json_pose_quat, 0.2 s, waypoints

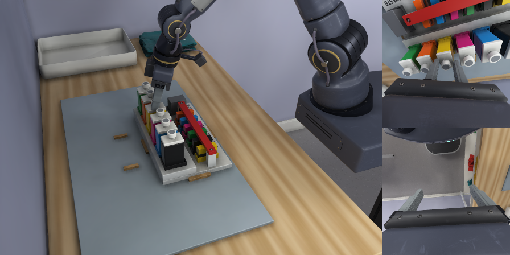R 308 26 382, 0 0 -100, 0 100 0, 110. L 216 627 139, 9 23 -97, -94 34 0, 32. Base. Camera -573 817 644, 76 -28 -59, -35 -94 0
{"right": {"position": [0.308, 0.026, 0.382], "rotation": [0.001, 0.000, -1.000, 0.001], "gripper": 0.110}, "left": {"position": [0.216, 0.627, 0.139], "rotation": [0.101, -0.571, 0.812, 0.068], "gripper": 0.032}, "base": [0.000, 0.000, 0.000]}

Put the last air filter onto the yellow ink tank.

{"right": {"position": [0.308, 0.026, 0.381]}, "left": {"position": [0.216, 0.628, 0.151], "rotation": [0.100, -0.570, 0.812, 0.069]}}
